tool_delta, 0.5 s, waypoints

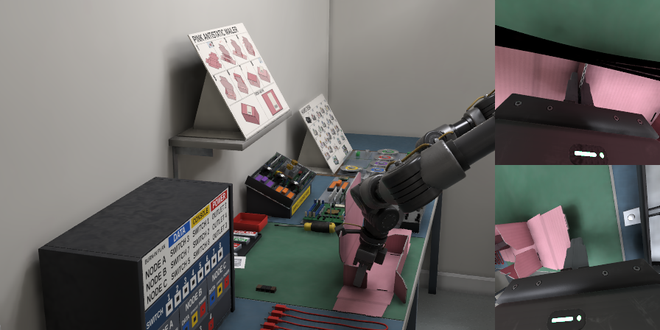R 443 769 2026, -42 87 -26, 34 42 84, 0. L 282 790 1699, -21 96 18, 36 -9 93, 2. Base. Camera 814, 0 27 96, 100 1 0

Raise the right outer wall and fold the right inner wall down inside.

R507443477501499501569 L497500513510499503498 B500500500
